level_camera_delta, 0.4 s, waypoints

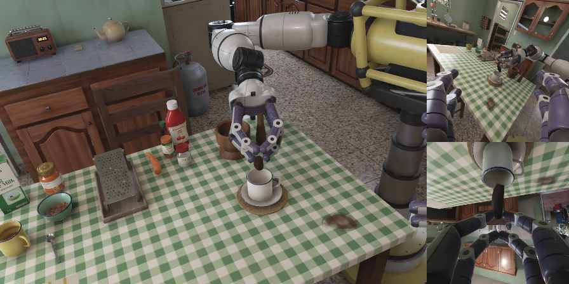R 68 616 824, 0 47 -88, 100 0 0, 20, tips 30 -21 234, 29 24 234, -29 12 234, -29 -8 234. L 414 526 593, -84 20 50, 43 -33 84, 202, tips 29 117 235, 29 -117 234, -29 -117 234, -29 117 234. Camera 823, -6 57 82, 99 10 0

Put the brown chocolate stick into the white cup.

R499532500500500500485t500508497i500490496m500488495r500512495 L500500500
